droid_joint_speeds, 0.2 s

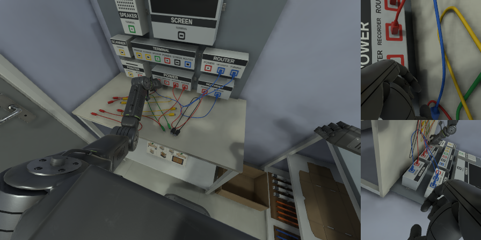R joints -18 65 26 118 99 -40 -103, 502 -360 1056, 90 -8 -42, 9 100 0, 13, tips 15 22 90, 15 57 91, 6 36 62, -8 34 55, -18 33 50. L joints 36 19 9 67 25 -56 -73, 682 412 885, 42 49 -76, -76 65 0, 13, tips 14 -22 90, 14 -57 92, 6 -36 62, -8 -33 55, -18 -33 50. Torso joints 732. Base. Head 21 52. Camera 123 26 1395, 57 22 -79, 35 -94 0

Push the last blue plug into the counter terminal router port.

[0.00, 0.00, 0.00, 0.00, 0.00, 0.00, 0.00, 0.84, 0.000, 0.000, 0.000, 0.000, 0.000, 0.000, 0.000, 0.000, 0.000, 0.000, 0.000, 0.000, 0.000, 0.000, 0.000, -0.02, -0.10, 0.00, -0.07, -0.32, 0.12, 0.29, 0.88, 0.005, -0.023, -0.008, 0.002, 0.014, -0.007, 0.000, 0.000, 0.000, 0.000, 0.000, 0.000, 0.000, 0.000, 0.000, 0.000, 0.000, 0.000, 0.00, 0.00, 0.00]
